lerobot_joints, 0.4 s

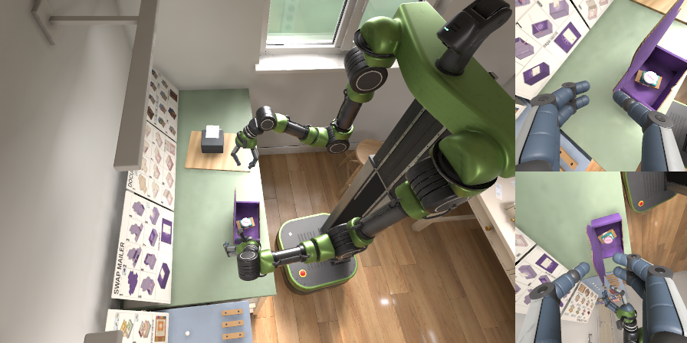R joints 12 -8 126 11 -76 -159, 476 -225 308, 12 38 -92, -92 39 4, 33, tips 0 -25 145, 12 25 146, -12 25 146. L joints 1 16 79 43 -110 14, 588 84 217, 38 -52 -77, -90 -38 -19, 33, tips 0 26 145, 12 -24 147, -12 -24 146. Torso joints 823. Base. Camera 659 457 1387, -18 -50 -85, -97 24 6
{"right_j1.pos": 12.0, "right_j2.pos": -7.9, "right_j3.pos": 126.0, "right_j4.pos": 11.2, "right_j5.pos": -75.8, "right_j6.pos": -158.6, "right_grip.pos": 26, "right_thumb_x.pos": 0.0, "right_thumb_y.pos": -25.2, "right_thumb_z.pos": 145.2, "right_index_x.pos": 11.5, "right_index_y.pos": 24.6, "right_index_z.pos": 146.2, "right_middle_x.pos": -11.5, "right_middle_y.pos": 24.8, "right_middle_z.pos": 146.5, "left_j1.pos": 0.6, "left_j2.pos": 15.8, "left_j3.pos": 78.7, "left_j4.pos": 42.9, "left_j5.pos": -110.4, "left_j6.pos": 14.1, "left_grip.pos": 26, "left_thumb_x.pos": 0.0, "left_thumb_y.pos": 25.8, "left_thumb_z.pos": 145.2, "left_index_x.pos": 11.5, "left_index_y.pos": -24.3, "left_index_z.pos": 146.9, "left_middle_x.pos": -11.5, "left_middle_y.pos": -24.2, "left_middle_z.pos": 146.4, "t1.pos": 822.8, "forward.pos": 0.0, "left.pos": 0.0, "turn_left.pos": 0.0}

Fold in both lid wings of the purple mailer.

{"right_j1.pos": 11.3, "right_j2.pos": -1.3, "right_j3.pos": 112.7, "right_j4.pos": 10.2, "right_j5.pos": -75.2, "right_j6.pos": -161.8, "right_grip.pos": 26, "right_thumb_x.pos": 0.0, "right_thumb_y.pos": -25.8, "right_thumb_z.pos": 146.0, "right_index_x.pos": 11.5, "right_index_y.pos": 25.1, "right_index_z.pos": 146.4, "right_middle_x.pos": -11.5, "right_middle_y.pos": 24.3, "right_middle_z.pos": 146.1, "left_j1.pos": 0.8, "left_j2.pos": 16.4, "left_j3.pos": 72.3, "left_j4.pos": 41.6, "left_j5.pos": -106.2, "left_j6.pos": 9.9, "left_grip.pos": 26, "left_thumb_x.pos": 0.0, "left_thumb_y.pos": 25.8, "left_thumb_z.pos": 145.2, "left_index_x.pos": 11.5, "left_index_y.pos": -24.4, "left_index_z.pos": 146.9, "left_middle_x.pos": -11.5, "left_middle_y.pos": -24.3, "left_middle_z.pos": 146.4, "t1.pos": 822.8, "forward.pos": -0.1, "left.pos": -0.1, "turn_left.pos": 0.0}
